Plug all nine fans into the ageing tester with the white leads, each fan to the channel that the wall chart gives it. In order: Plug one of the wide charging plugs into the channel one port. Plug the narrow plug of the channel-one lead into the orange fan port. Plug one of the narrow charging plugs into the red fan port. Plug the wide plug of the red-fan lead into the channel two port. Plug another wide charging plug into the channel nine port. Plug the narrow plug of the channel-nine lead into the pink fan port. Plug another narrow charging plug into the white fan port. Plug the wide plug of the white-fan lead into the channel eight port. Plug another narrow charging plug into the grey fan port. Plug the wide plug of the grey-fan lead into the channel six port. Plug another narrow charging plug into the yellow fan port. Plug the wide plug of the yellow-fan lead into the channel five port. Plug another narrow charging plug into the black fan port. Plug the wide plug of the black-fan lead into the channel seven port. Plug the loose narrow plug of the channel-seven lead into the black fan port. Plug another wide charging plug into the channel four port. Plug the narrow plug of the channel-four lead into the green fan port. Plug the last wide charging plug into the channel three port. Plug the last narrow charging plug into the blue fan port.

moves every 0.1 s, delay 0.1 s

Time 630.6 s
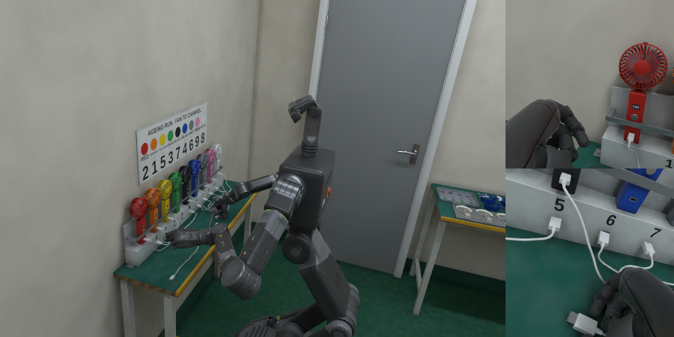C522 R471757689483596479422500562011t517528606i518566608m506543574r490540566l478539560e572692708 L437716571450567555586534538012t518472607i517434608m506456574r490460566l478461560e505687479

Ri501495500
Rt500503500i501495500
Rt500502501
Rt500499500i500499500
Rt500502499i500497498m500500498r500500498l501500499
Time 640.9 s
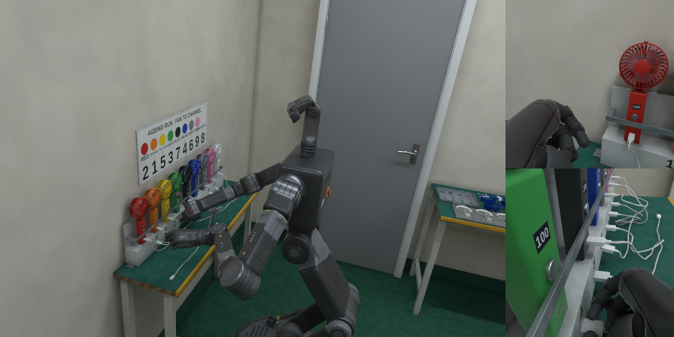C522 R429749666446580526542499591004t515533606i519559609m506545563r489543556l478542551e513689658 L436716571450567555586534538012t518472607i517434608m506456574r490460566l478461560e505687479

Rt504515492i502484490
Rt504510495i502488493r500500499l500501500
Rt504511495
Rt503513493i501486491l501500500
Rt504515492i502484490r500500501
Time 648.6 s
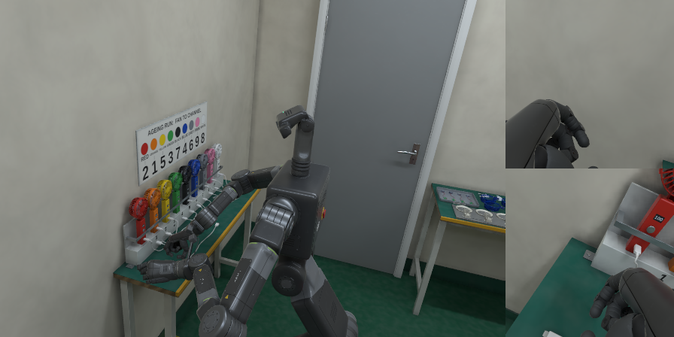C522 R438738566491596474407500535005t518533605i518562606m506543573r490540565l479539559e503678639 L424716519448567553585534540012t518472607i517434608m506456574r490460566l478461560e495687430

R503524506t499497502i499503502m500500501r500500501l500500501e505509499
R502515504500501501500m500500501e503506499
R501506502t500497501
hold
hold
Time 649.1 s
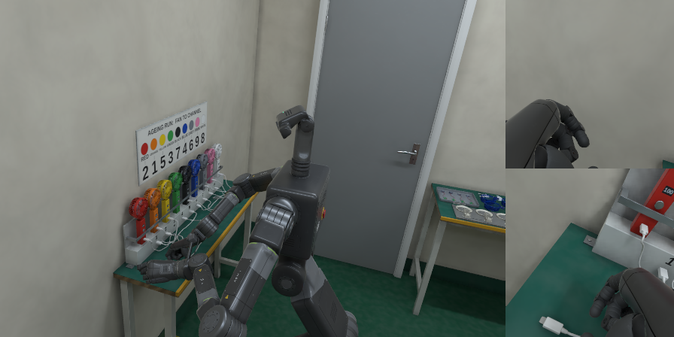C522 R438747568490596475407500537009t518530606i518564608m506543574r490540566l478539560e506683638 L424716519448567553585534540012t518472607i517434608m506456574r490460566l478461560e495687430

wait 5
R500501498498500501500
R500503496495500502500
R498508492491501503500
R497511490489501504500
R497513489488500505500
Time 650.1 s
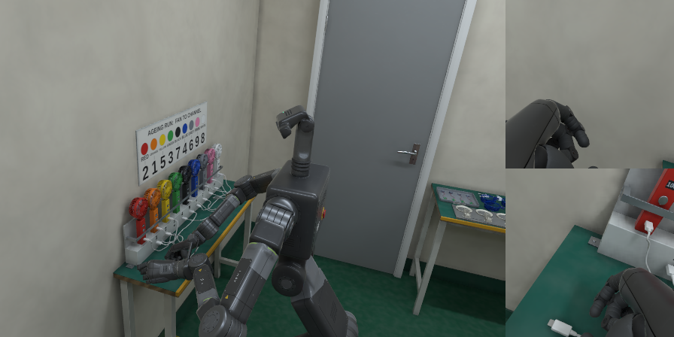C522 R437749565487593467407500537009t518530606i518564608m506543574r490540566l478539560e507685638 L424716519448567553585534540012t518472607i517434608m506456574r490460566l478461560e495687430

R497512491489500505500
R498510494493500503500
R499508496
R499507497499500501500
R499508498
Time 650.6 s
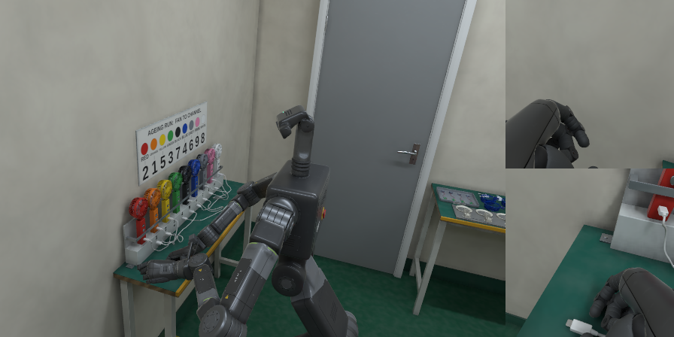C522 R436754561482588456407500537009t518530606i518564608m506543574r490540566l478539560e511692636 L424716519448567553585534540012t518472607i517434608m506456574r490460566l478461560e495687430

R500508499
R501507500
hold
R501502501
hold
hold
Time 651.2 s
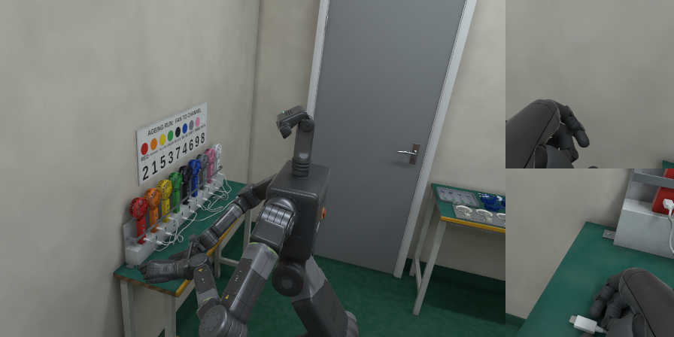C522 R436757560481587455407499537009t518530606i518564607m506543574r490540566l478539560e512694634 L424716519448567553585534540012t518472607i517434608m506456574r490460566l478461560e495687430

Rt500505501i501495501
hold
hold
Rt499502500i500495500
Ri500495500
Rt499498499i500499499
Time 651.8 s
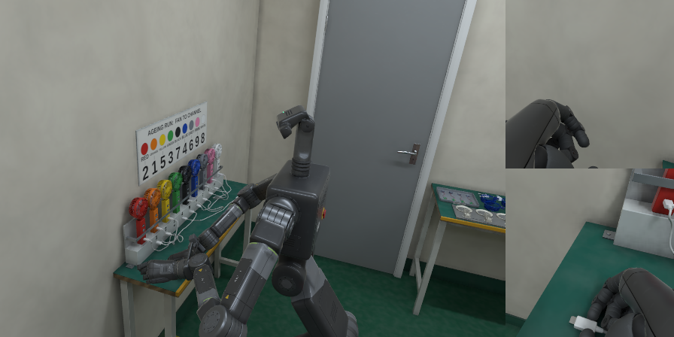C522 R436757560481587455407499537002t518534607i518559608m506543574r490540566l478539560e512694634 L424716519448567553585534540012t518472607i517434608m506456574r490460566l478461560e495687430

Rt500500498i501498498r500500499l501500499
Rt500504497i501496497m500500497r500500497l501500497
Rt500506498i500494497
R501501501i500495498m500500497r500500497l501500497
Rt500506498i501493498m500500497r500500497l501500497
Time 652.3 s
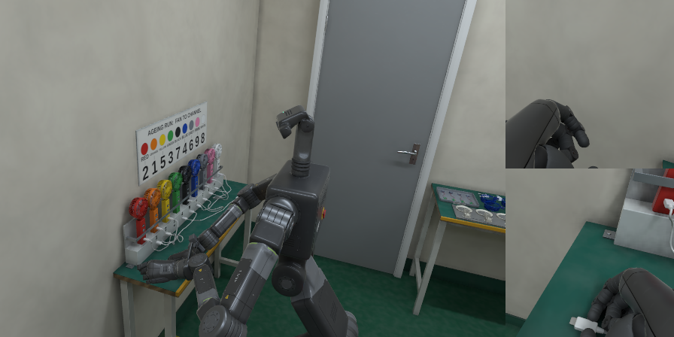C522 R435757560481587455407499537002t518534605i518558607m506543571r490540563l479539557e512694634 L424716519448567553585534540012t518472607i517434608m506456574r490460566l478461560e495687430

Rm500500497
R501498501m500500497r500500497l500500498e497496501
R501493501m500500497r500501497l500500498
R501487501t500505498i501495497m500500497l500501498
R501482502500501500500t500503499i500497498m500500497r500501498
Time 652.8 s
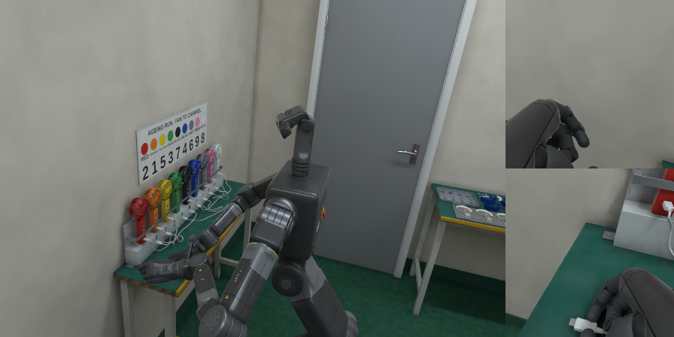C522 R436756560482588455407499537001t518534606i518557608m506544567r490540559l479539553e511693635 L423716519448567553585534540012t518472607i517434608m506456574r490460566l478461560e495687430

R502476505500505500500t500502499m500501498r500501499l500501499
R503468508500510500500m500501500r499502500l500501500e498491507
R505460512500515500500e497490507
R506454515500518500500e497490507
R509457522500520500500t501503498i501496497r500500499e500493508
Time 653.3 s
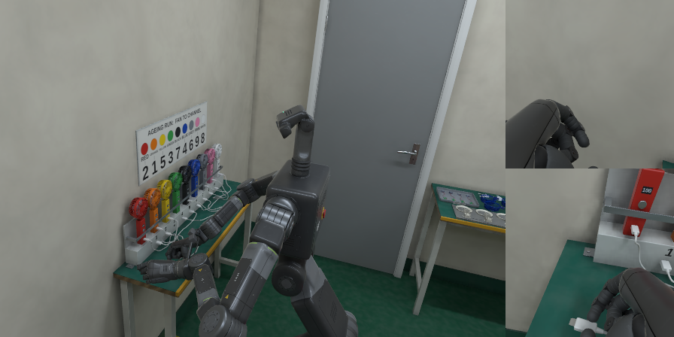C522 R437741564475588459414499551002t518534606i518558608m506544565r490542558l478541553e511689638 L424716519448567553585534540012t518472607i517434608m506456574r490460566l478461560e495687430

R512465531500520500500t501504498i501495497m500500499l500501499e505494512
R515478541500520500500t500505498m500500498r500501498e512497517
R517489549500519500500i501494497e519499521
R519497553501519500500t500506497l500500499e524500523
R519499554501519500500t501507497i502492496e525499523
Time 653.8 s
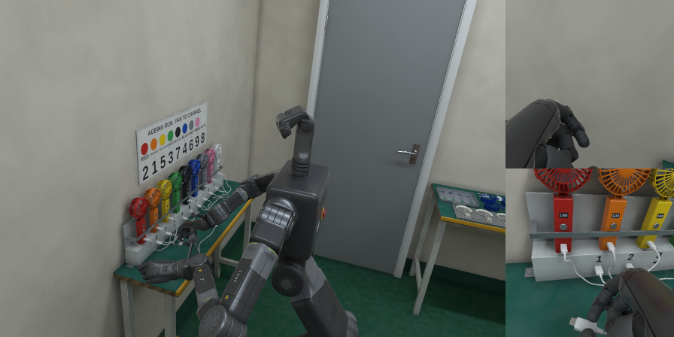C522 R444728586461587471439499579002t518534606i518558608m506545563r490543556l478542551e518686648 L424716519448567553585534540012t518472607i517434608m506456574r490460566l478461560e495687430

R520500554500519500500e526497522
R519500554500519500500e526496522
R517499554500519501500e525495520
R514500555501519500500t500506498i500494497e524495518
R508500553501519500500t500505498e518494514
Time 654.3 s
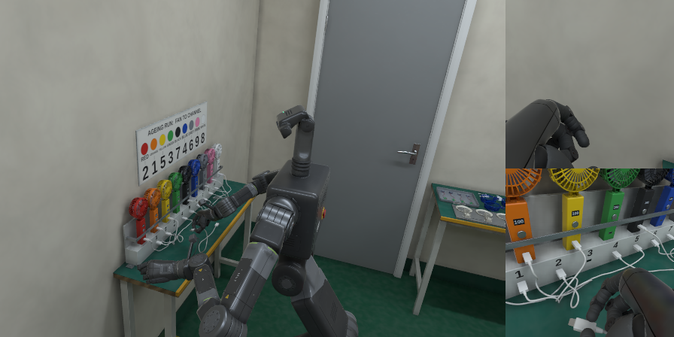C522 R452728611454587484465499594002t518534606i520557608m506544563r490543556l478542551e528685657 L424716519448567553585534540012t518472607i517434608m506456574r490460566l478461560e495687430

R500500549501519500500i500495497e510495508
R493500545500521500500t500503499i500496498m500500501r500500501l501500501e502498503
R487500541500521500500r500499501e495499498
R483500540501520500500m500500502r500499502l501499502e489500495
R480499539501520500500e486500493
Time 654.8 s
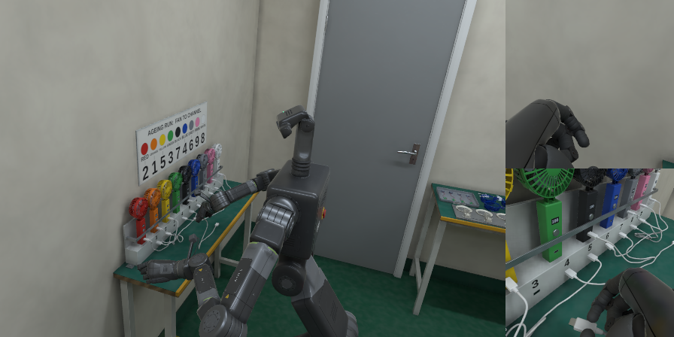C522 R450728635451587501499498600002t518534606i518557608m506544564r490542557l478542552e533683660 L424716519448567553585534540012t518472607i517434608m506456574r490460566l478461560e495687430

R480500536501519501500i501496498e484500491
R482501532500518501500t501504498
R484505528500515500500t501505497i501495497m500500499r500500499l500501499
R485508526501514500500t501506497i501494497r500501498
R486509523501512501500t500503499i501496498
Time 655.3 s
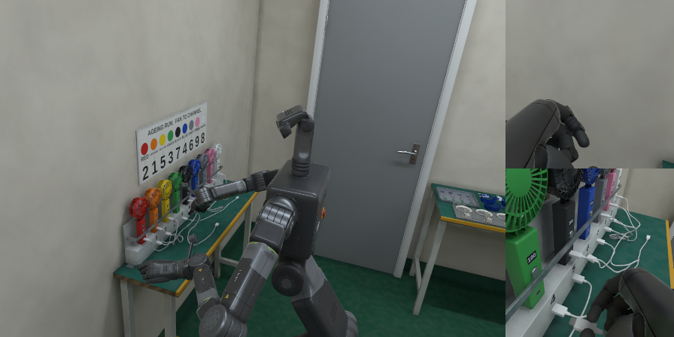C522 R440730652453587516529498596002t519534606i519557608m506544565r490542558l478541552e525683656 L424716519448567553585534540012t518472607i517434608m506456574r490460566l478461560e495687430

R489508518500509501500t500504498
R493505511500506500500t500505498i501495497
Rt500503499i500496498
R501500501m500500501r500499501
Rl501499501
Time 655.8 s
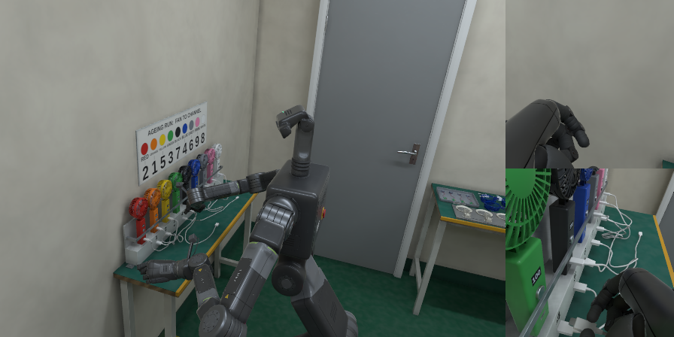C522 R436733659456587522540497592002t518534606i518557608m507544564r490543557l478542552e520684651 L423716519448567553585534540012t518472607i517434608m506456574r490460566l478461560e495687430

hold
R500499501t500504498m500500501r500500501
R496500502500498501500t500507497i501493496
R492500504499497502500t501509496i502491495m500500499r500500499
R488500505498496503500r500501498l500501499
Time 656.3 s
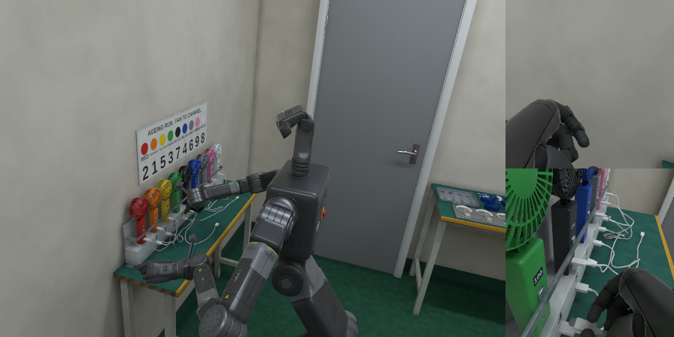C522 R435733659455587521539498592002t518534606i518557608m507544565r490542558l479541553e520684652 L424716519448567553585534540012t518472607i517434608m506456574r490460566l478461560e495687430

R486500506498496503500t501510495i502490494m500501498
R488500505498497503500l500501499
R492499503499498502500
R496499502e498496501
hold
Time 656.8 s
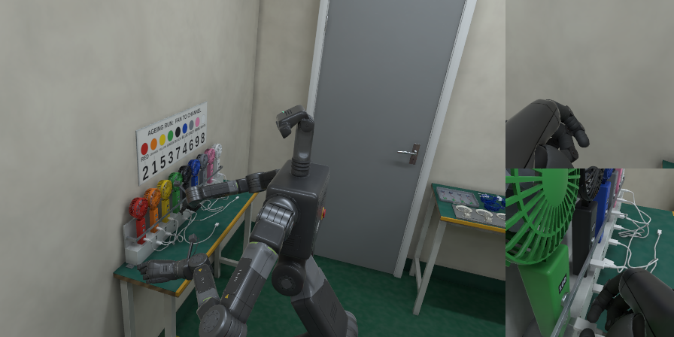C522 R429734661450585516534502594002t518534606i518557608m507545563r490543557l478542551e519684651 L423716519448567553585534540012t518472607i517434608m506456574r490460566l478461560e495687430

hold
R501499500
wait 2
R499499499
hold
R498498500
R498498502
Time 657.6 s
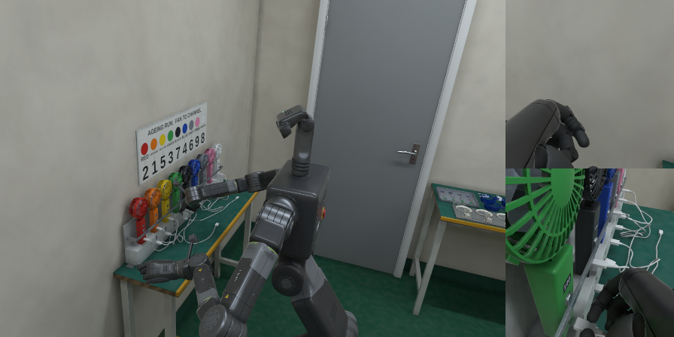C522 R429734661450585517534502594002t518534606i518557608m507545563r490543557l478542551e518683651 L424716519448567553585534540012t518472607i517434608m506456574r490460566l478461560e495687430

hold
Rt501511495i502489494m500500499l500500499
R500499500t502513493i503487492
Rt502515492i503486491
Rt502518490i504483489
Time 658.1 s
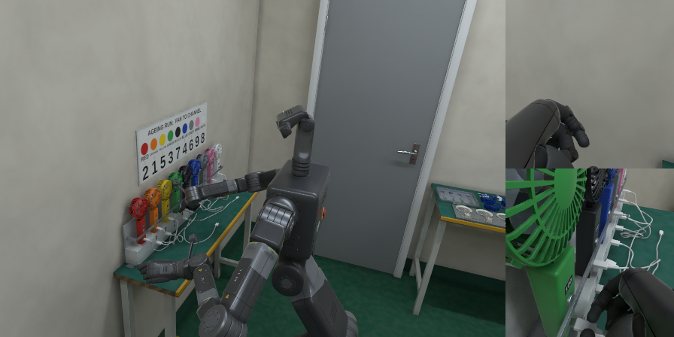C522 R428733661450585517534502594002t518534606i518557608m507545562r490543556l478542551e518683651 L424716519448567553585534540012t518472607i517434608m506456574r490460566l478461560e495687430

Rt502520488i504482487
Ri504481487
R498499501499501501500i504481486
R497499502498502501500
R496498501497503501500
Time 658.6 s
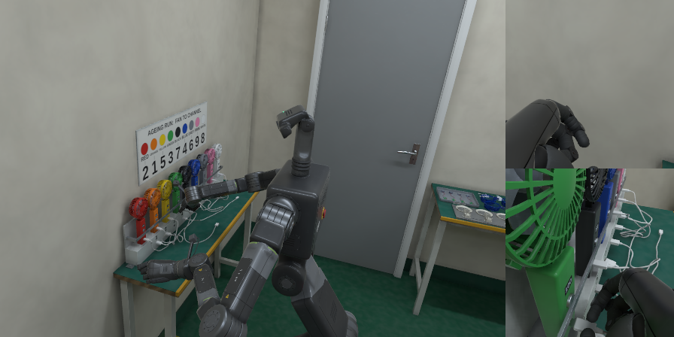C522 R428733661450585516535503594002t518534607i519557609m507545562r490543556l478542551e518683651 L424716519448567553585534540012t518472607i517434608m506456574r490460566l478461560e495687430

R495498501497503501500
R494498502497503501500
R494498502497503501500
hold
R496499501499501501500
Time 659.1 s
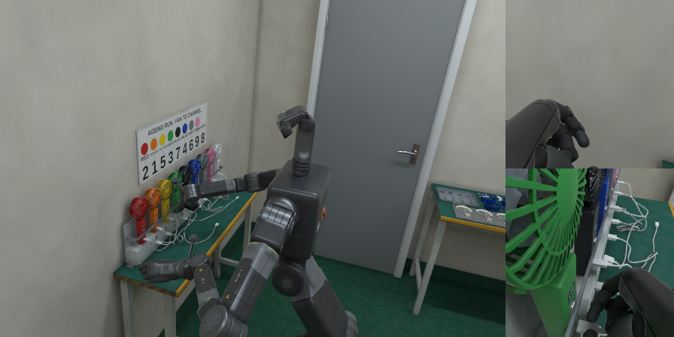C522 R427733662450585515540507591001t515535606i519557609m507545562r490543556l478542551e516683650 L424716519448567553585534540012t518472607i517434608m506456574r490460566l478461560e495687430

hold
hold
R495499502500502500500t507520488i504480486
R493499502501503500500
R491498502501504500500
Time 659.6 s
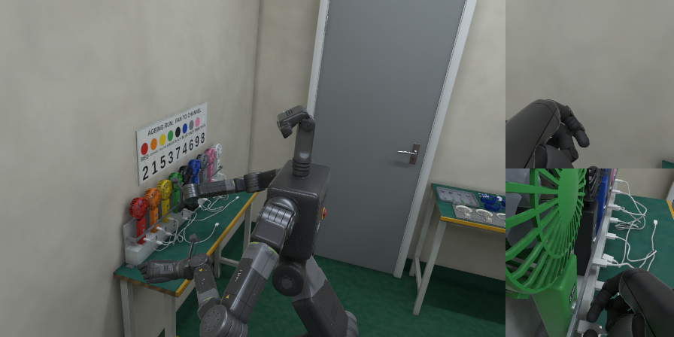C522 R427733662450585516542508591001t515535606i519557609m507545562r490543556l478542551e516683649 L424716519448566553585534540012t518472607i517434608m506456574r490460566l478461560e495687430

R491498502500504500500
R492497502500503501500
hold
R495499502
hold
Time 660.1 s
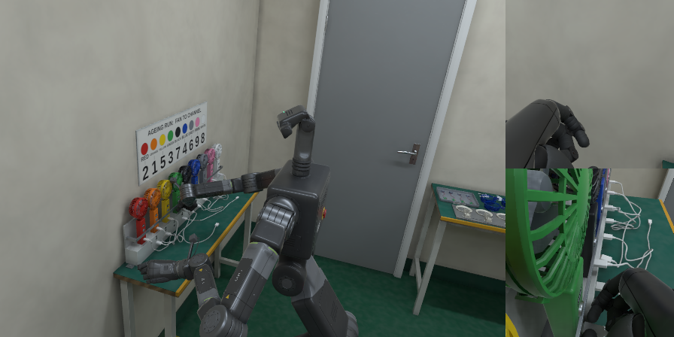C522 R425733662450585519546507589002t516535606i518557609m507545562r490543556l478542551e513682647 L424716519448566553585534540012t518472607i517434608m506456574r490460566l478461560e495687430

hold
R499499501500496500500t504516492i503485490
R500500500500493500500t501506497i501494497
R500500500500494500500t499499500i500501500
R500500500t499498500
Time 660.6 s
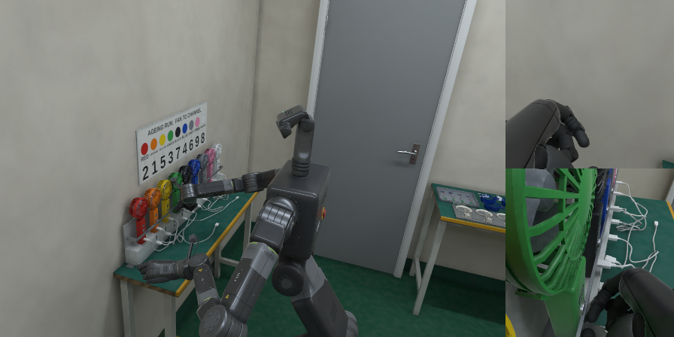C522 R425733662449585516541507591002t517535607i519557609m507545562r490543556l478542551e514683648 L424716519448567553585534540012t518472607i517434608m506456574r490460566l478461560e495687430

R502501499501498500500t499497500i499503500
R504502499502498501500t499497500i499503500
R506503498505498503500t500496500i499505500
R507504498506497504500t500499500i499504500m500499502r500499502l500499501
R507504497506498503500t501500500i500503499m500498507l500499503
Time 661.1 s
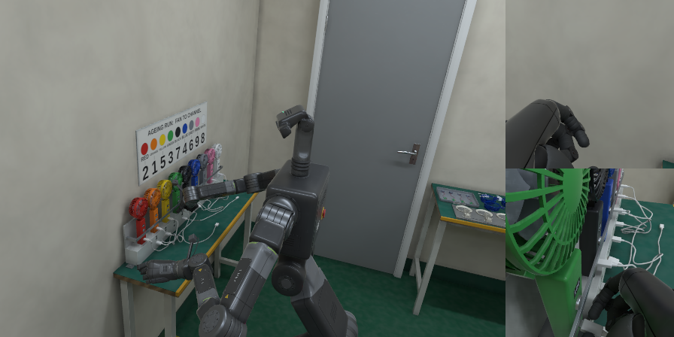C522 R426734661447583518537504593008t516530607i518562609m507545562r490543556l478542551e517683649 L423716519448567553585534540012t518472607i517434608m506456574r490460566l478461560e495687430

R505503498504498502500i500501499m500498507r500498506l501498506
Ri500500499m500499507r500500504l500500504
Rm500500505r500499503l500500502
Ri500499500m500501504r500500502l500500502
hold
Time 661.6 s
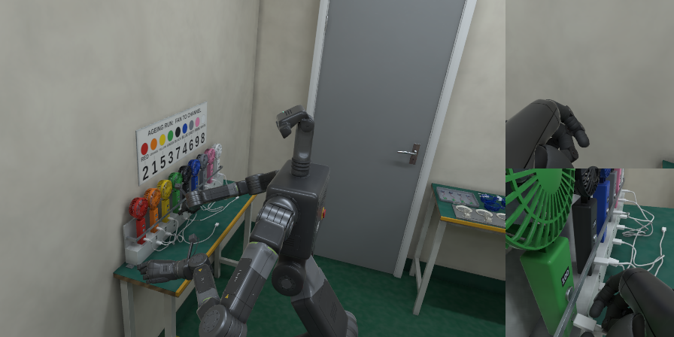C522 R427735661444580520535500594007t517531607i518564608m507543572r490541562l478540556e519685650 L423716519448567553585534540012t518472607i517434608m506456574r490460566l478461560e495687430

Rr500500502
R501499500501502502500t501505500i501495500r500499503l501499502
R501500500502504505500l501499502
R501501499503506507500t500504500i500495500
R501500500503507508500t500497500i500499500e497503495
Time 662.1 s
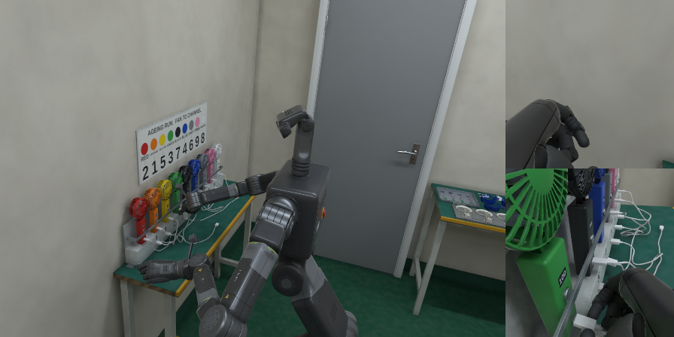C522 R428735661442578524538500592002t518534607i518560608m507544574r490540566l479539559e519686649 L424716519448567553585534540012t518472607i517434608m506456574r490460566l478461560e495687430

R501500500502505506500t500504496i501493496m500500499r500500499l500500499
R501500500501503503500t502513492i503487491m500500497r500500497l500500498
R501500500501501501500t502519489i504482488l501500497
Rt502518490m500500497r500500497
R501498500499498499500i503482489m500500497r500500497l501501497
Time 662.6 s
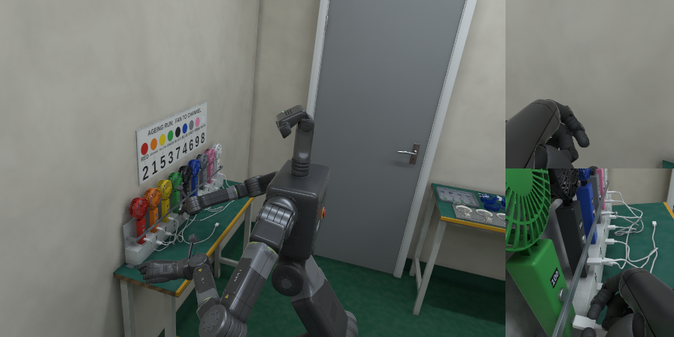C522 R427735661438573530544500590001t518535605i519557607m507544571r490540563l479539557e518687648 L423716519448567553585534540012t518472607i517434608m506456574r490460566l478461560e495687430

R501498501498496496500t503519489m500500497r500500497
R501497502497494493500i504482488m500500497r500500497l500500498
R501496502497493492500m500500497r500500497l500500498
R500497502496495494500
R498498502494500498500m500500497r500501498l500501498
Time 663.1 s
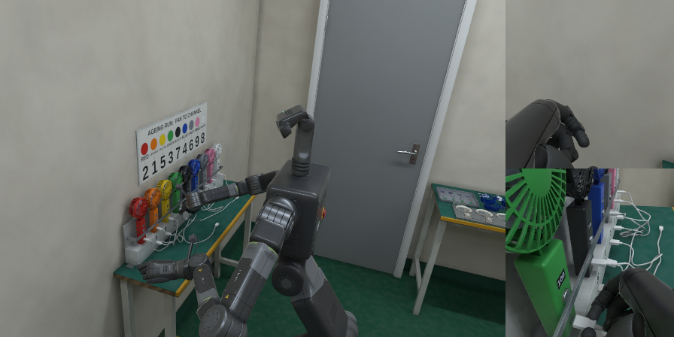C522 R428735661443579522536500593000t518535606i518557608m507544566r491540559l479540553e519685650 L424716519448567553585534540012t518472607i517434608m506456574r490460566l478461560e495687430

R496498502493503502500
R494498502493505503500
R494498503495504503500m500501498r499501499l500501499
R495498502497502502500
hold
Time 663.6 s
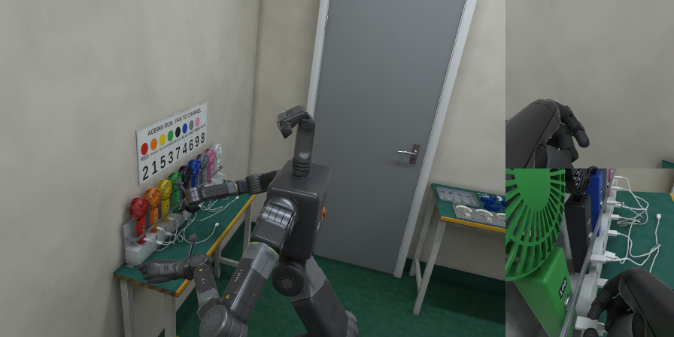C522 R427735661443580517541510591000t515536605i518557608m507545563r490541557l479541551e519685650 L424716519448566553585534540012t518472607i517434608m506456574r490460566l478461560e495687430

Rr500501499
hold
hold
R495498503500502499500
R493497503499503498500
R492497503498504498500
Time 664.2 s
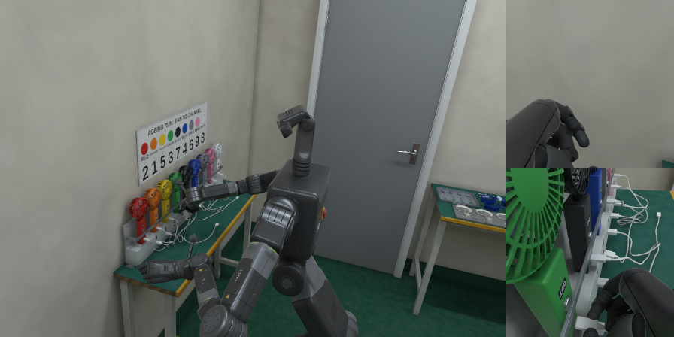C522 R427735662443580517541511590000t515536605i518557608m507545562r490542556l478541551e518685650 L424716519448566553585534540012t518472607i517434608m506456574r490460566l478461560e495687430

R492497503498504499500
R492497503
R493497504500501500500
hold
hold
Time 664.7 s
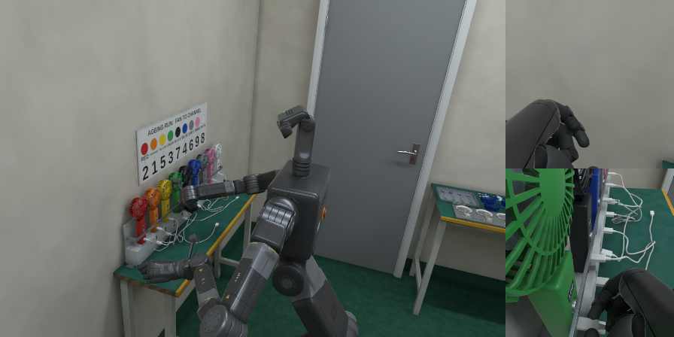C522 R426735662446582518546511588000t514536605i519557607m507545562r490542556l478541551e516684647 L424716519448566553585534540012t518472607i517434608m506456574r490460566l478461560e495687430

R495497503
hold
R497498502501498500500
R500498502502496500500
R502499501503495500500
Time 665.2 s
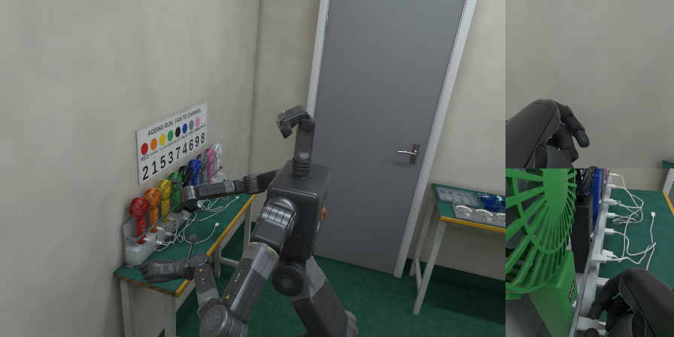C522 R426735662446582517544510589000t515536605i519557607m507545562r490542556l478541551e516684648 L424716519448567553585534540012t518472607i517434608m506456574r490460566l478461560e495687430

R504499500502496500500
R503498500501497500500
R501498501
R500498501
hold
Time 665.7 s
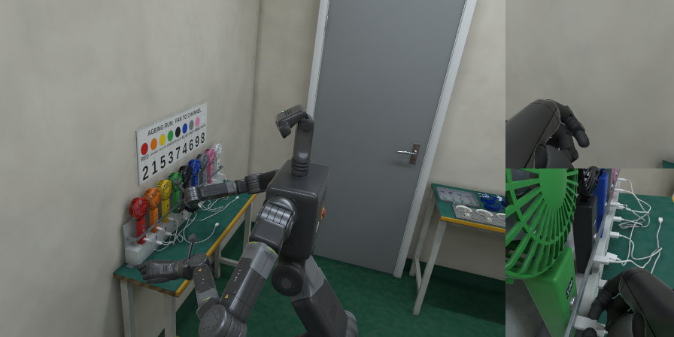C522 R427735662445582516539508592000t516536606i519557607m507545562r490542556l478541551e518685650 L423716519448567553585534540012t518472607i517434608m506456574r490460566l478461560e495687430

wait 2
Rt502510495i502490495
Rt501500500i500499500
Rt500499500i500501500
Rt500499500i500502500
Rt500498500i500502499
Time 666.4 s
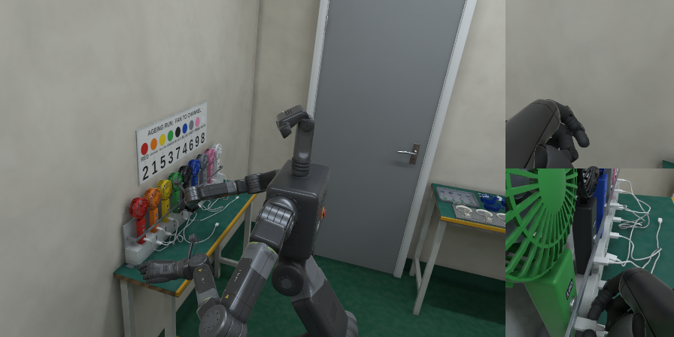C522 R427734662445582516539508592002t516534607i518558608m507545562r490542556l478541551e518684650 L424716519448567553585534540012t518472607i517434608m506456574r490460566l478461560e495687430

Rt501497499i500502499
Rt501495501i499505500m500499504r500500503l500500502
Rt501496500m500498507r500499504l500499503
Rt501499500m500499509r500497505l500498506
Rr500499505
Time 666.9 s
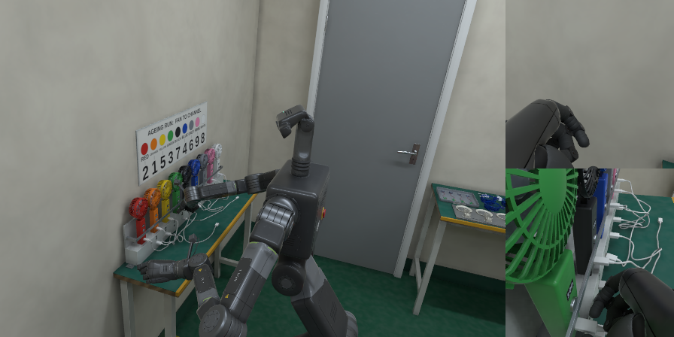C522 R426734662445582516540508591010t517529607i518564608m507543568r490541559l478541553e518684650 L423716520448567553585534540012t518472607i517434608m506456574r490460566l478461560e495687430

R504498499501499500500m499500505r500500504l500500503
R510496497503498500500r500501503l501500502e507498508
R518493495505496500500m500500502r500500502 L501499500499501500500
R524489493506495500500r500500502 L500500499498502499500
R527488492505492500500l500500501 L498502498496505497500
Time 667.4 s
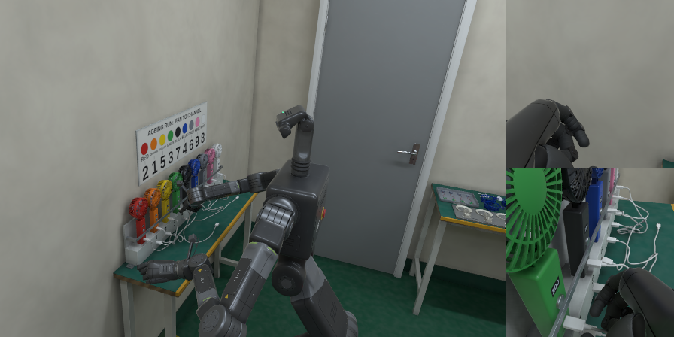C522 R431732660444581518536504593009t517530606i518564608m506543574r490540565l479539558e521684652 L423716519449567553585534539012t518472607i517434608m506456574r490460566l478461560e495687429

R528488492503487499500r500500501 L496505497493509494500
R527488492501484498500 L495506495491511492500
R528489491500482497500e534485525 L495507494490513491500
R528488490499481497500 L494508494490513491500
R529487488499480497500 L494508494489514491500
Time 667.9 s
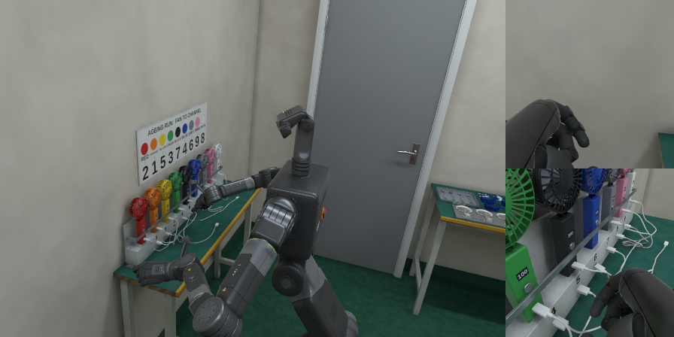C522 R445727655443582507512499599009t517530606i518564608m506543574r490540566l479539559e535681663 L422720517466579551594528520012t518472607i517434608m506456574r490460566l478461560e491678426

R526489487502481499500 L494508494489514492500
R521490487506483504500 L494508494489513492500
R517491486508485508500 L494508494490513491500
R516491485509486510500 L493508494490513491500
R516492484509486510500 L493508494490513491500
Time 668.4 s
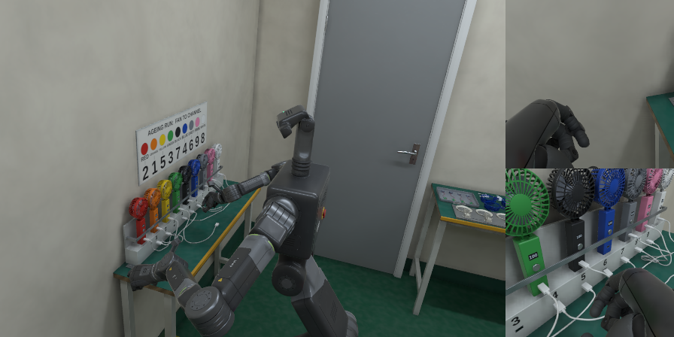C522 R456721648439579497482491598009t517530606i518564608m506543574r490540566l479539559e551675670 L419725514490591540599514493012t518472607i517434608m506456574r490460566l478461560e486669425

R516492483509485510500 L494508495490513492500
R515491484509486510500 L496505497492511493500
R514491485509487510500e517493504 L497503498494508495500
R512493486507488508500
R508495490505492505500 L500501499498502499500
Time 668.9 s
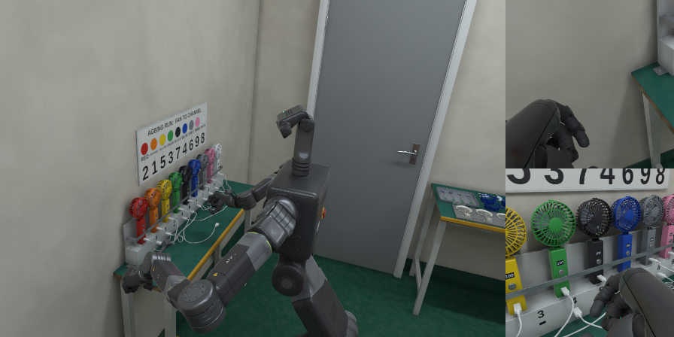C522 R463717640428569493463471588009t517530606i518564608m507543574r490540566l479539559e561672672 L417729511507596528597501474012t518472607i517434608m506456574r490460566l478461560e481666427

R505497494503495503500
L500499500500500500500
hold
hold
L500500500
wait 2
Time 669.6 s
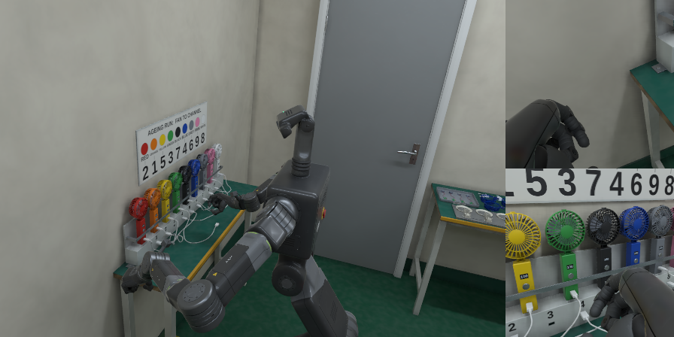C522 R464716637426566491459466584009t517530606i518564608m506543574r490540566l479539559e564671673 L417729511507596527597500474012t518472607i517434608m506456574r490460566l478461560e481666427

R500500501
R499500501
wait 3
B500499500
B500494500
B500488500
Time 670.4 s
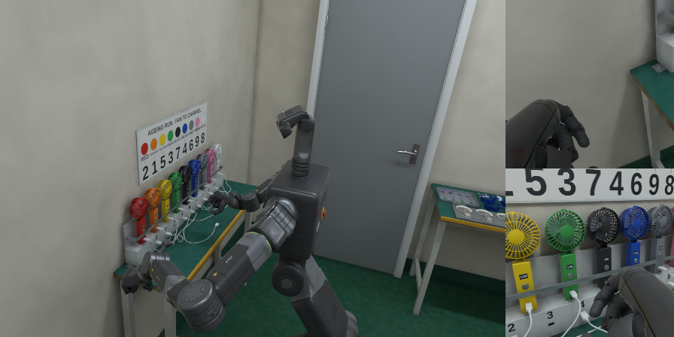C522 R464716638426566491459466584009t517530606i518564608m507543574r490540566l479539559e564671673 L417729511507596527597500474012t518472607i517434608m506456574r490460566l478461560e481666427

B500482500
B500475500
B500469500
B500463500
B499459500
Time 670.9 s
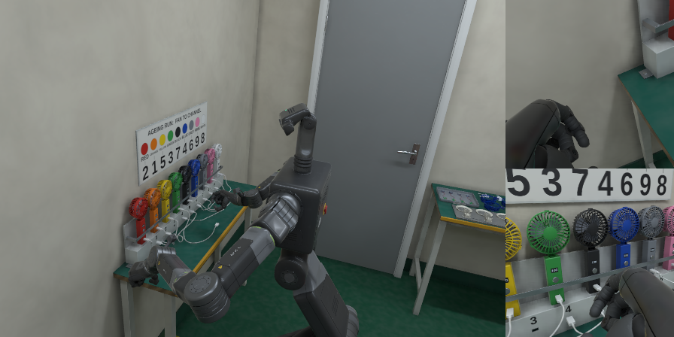C522 R468716648426566491459466584009t517530606i518564608m506543574r490540566l479539559e568671684 L421729521507596527597500474012t518472607i517434608m506456574r490460566l478461560e484666438

B499454501
B500449501
B500445500
B500442500
B499439500
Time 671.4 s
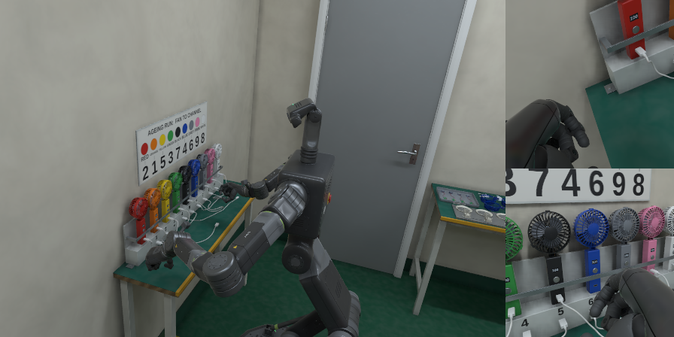C522 R476716672426566491459466584009t517530606i518564608m506543574r490540566l479539559e576671708 L430729546507596527597500474012t518472607i517434608m506456574r490460566l478461560e493666463

B499436500
B500434500
B500432501
B499432501
B499432500
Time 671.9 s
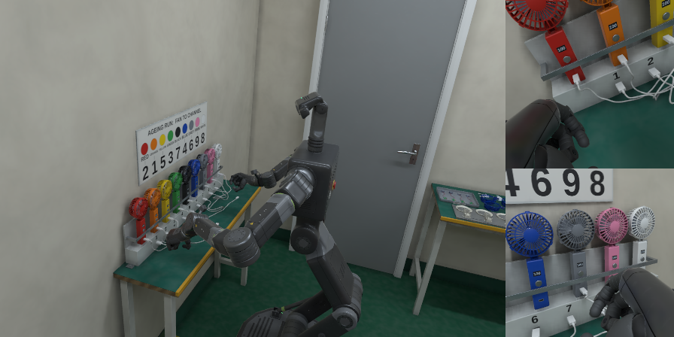C522 R488716706426566490459466584009t517530606i518564608m506543574r490540566l479539559e588671741 L442729579507596527597500474012t518472607i517434608m506456574r490460566l478461560e505666496

B500433500
B500434500
B500434501
B500438501
B499441500
